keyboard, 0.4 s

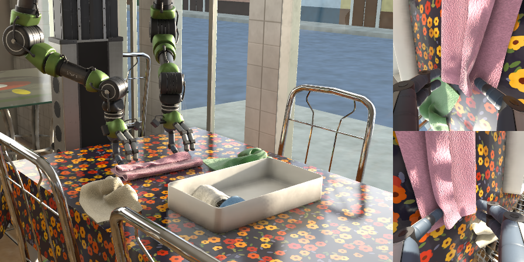R -210 573 1726, 35 79 -51, 44 -62 -65, 61, tips 0 -38 144, 12 40 146, -12 40 146. L -35 573 1844, 35 79 -51, -44 62 65, 61, tips 0 38 144, 12 -40 146, -12 -40 147. Base. Camera 1391, 0 26 97, 100 -2 0

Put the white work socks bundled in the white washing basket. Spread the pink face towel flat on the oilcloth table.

R> a1 r3 w1 z16 thumb 0 -2 1 L> a2 r3 w2 z14 thumb 0 2 -1
